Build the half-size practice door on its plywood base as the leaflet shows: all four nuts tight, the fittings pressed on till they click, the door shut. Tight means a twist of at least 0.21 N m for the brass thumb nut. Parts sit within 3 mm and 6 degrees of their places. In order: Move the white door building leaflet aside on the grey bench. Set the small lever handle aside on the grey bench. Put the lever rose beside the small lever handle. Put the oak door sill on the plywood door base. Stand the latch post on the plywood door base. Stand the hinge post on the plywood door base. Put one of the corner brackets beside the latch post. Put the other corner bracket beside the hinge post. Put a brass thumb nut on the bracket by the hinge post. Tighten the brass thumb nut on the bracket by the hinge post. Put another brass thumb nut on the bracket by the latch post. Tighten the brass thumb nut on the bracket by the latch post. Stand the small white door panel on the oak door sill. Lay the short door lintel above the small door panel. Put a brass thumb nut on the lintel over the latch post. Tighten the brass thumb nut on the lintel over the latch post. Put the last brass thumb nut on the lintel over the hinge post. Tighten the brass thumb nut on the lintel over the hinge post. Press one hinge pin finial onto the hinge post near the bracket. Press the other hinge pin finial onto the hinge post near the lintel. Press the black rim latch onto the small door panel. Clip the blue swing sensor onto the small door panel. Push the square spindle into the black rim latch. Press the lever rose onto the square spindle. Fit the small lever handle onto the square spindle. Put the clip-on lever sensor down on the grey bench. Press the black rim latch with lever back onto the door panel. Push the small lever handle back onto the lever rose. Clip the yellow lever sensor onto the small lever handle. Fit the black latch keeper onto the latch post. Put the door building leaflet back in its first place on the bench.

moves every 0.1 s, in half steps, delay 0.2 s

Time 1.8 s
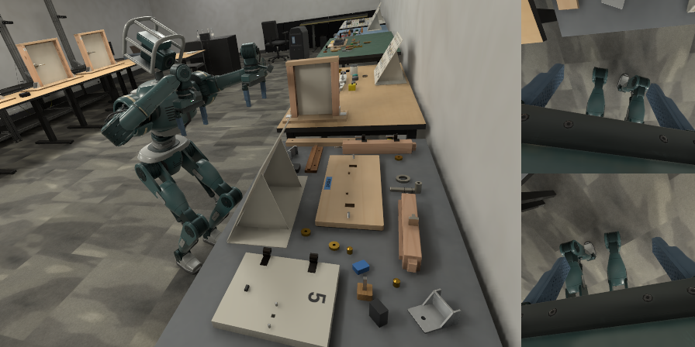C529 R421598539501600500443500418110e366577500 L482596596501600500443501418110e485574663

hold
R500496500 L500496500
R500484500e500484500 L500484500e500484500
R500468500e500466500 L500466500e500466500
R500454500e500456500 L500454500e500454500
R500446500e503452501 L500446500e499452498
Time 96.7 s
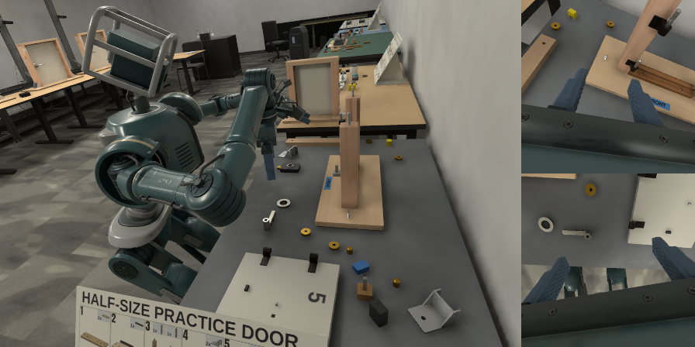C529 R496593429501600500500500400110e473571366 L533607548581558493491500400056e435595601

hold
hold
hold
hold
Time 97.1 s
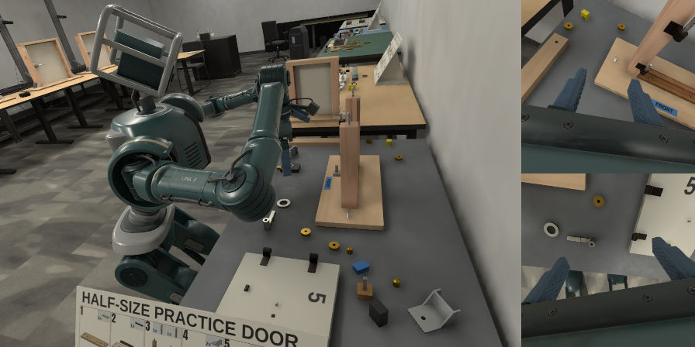C529 R502593431501600500506500400110e483571366 L533607552582558498497500400056e432595599

hold
R495496519515508509500e495490495
R491490541530516517500e488480488
R488484557540522525500e488484488
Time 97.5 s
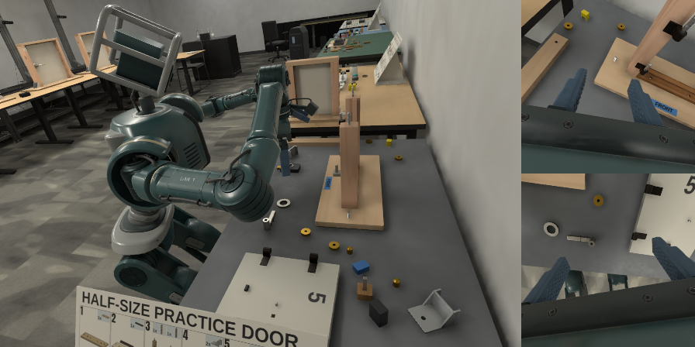C529 R502593432500600502505502400110e483571366 L533607552582558497497500400056e432595599

R489478565545524532500
R491472565547524536500
R495468562546526538500
R502458559546530540500
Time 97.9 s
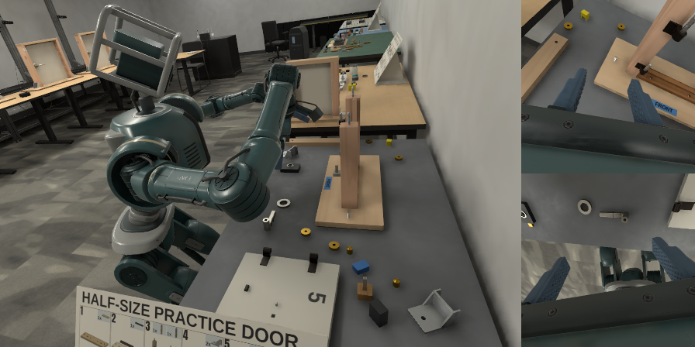C529 R499589444483593532486530406110e481570364 L533607552582558497497500400056e432595599

R509450556546536540500
R517444552544536542500
R523438543543534544500
R531434534541532546500
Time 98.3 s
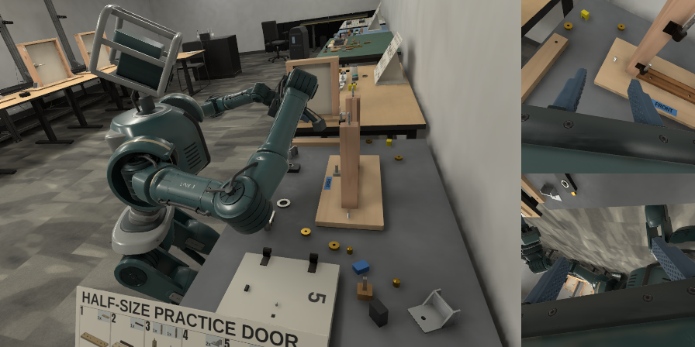C529 R500579457470569566453550427110e482576364 L533607552582558497497500400056e432595599

R540434525541532548500
R552432517541534548500
R564430507538536549500
R574430496538536551500
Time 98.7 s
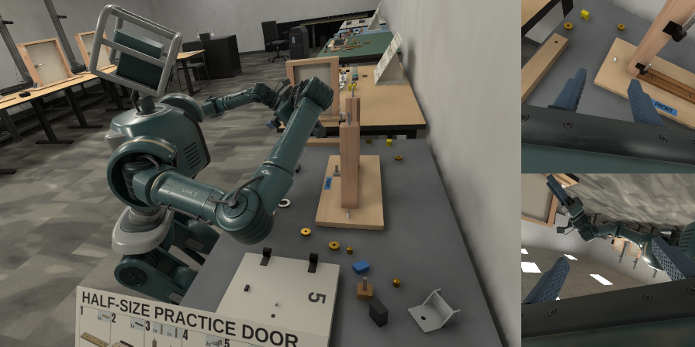C529 R507565464471534590422546458110e482582364 L533607552582558497497500400056e432595599

R577434489540532553491
R583442480540532553500
R588450471538532553477
R597458458537534555500
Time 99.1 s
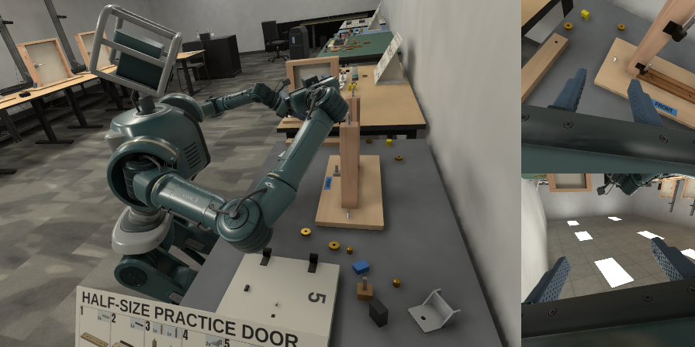C529 R523550462489498599402518489103e481587363 L533607552582558497497500400056e432595599

R603466447537534555491
R606476439539532555500
R603484432543530554500
R600498428540528553500
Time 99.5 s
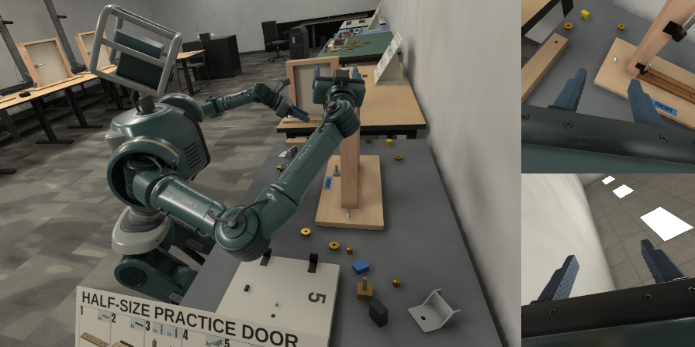C529 R545541452520472594404476513083e479591362 L533607552582558497497500400056e432595599

R596510423535528555500
R591520418533528554500
R584528415534526550500
R580538414536526549500
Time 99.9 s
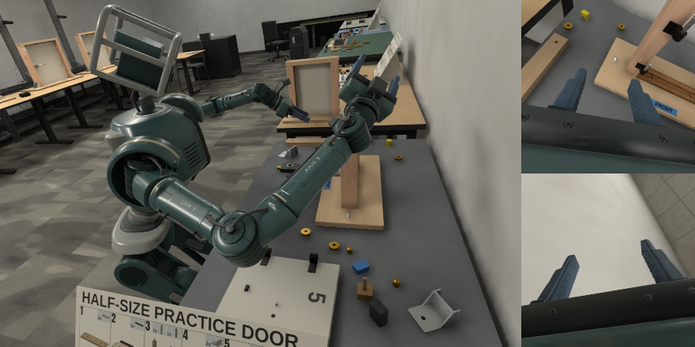C529 R566541436552462576426435518083e478592360 L533607552582558497497500400056e432595599

R574546413539528547500
R566554414539526547500
R560562413536524549500
R552570411536524551500
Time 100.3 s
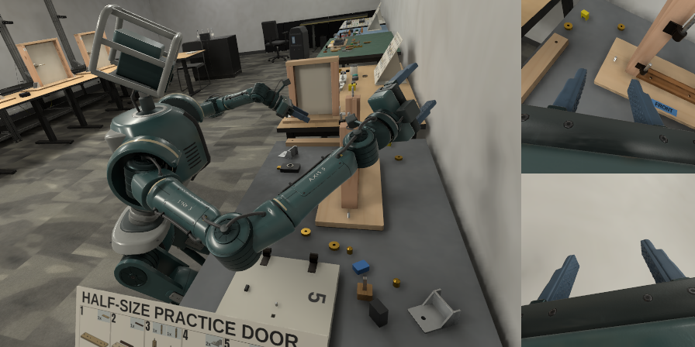C529 R583550418578467554457410507083e476591358 L533607552582558497497500400056e432595599

R543576414536524549500
R535584417537526547500
R528588418537528547500
R520592420537526547500e495476493
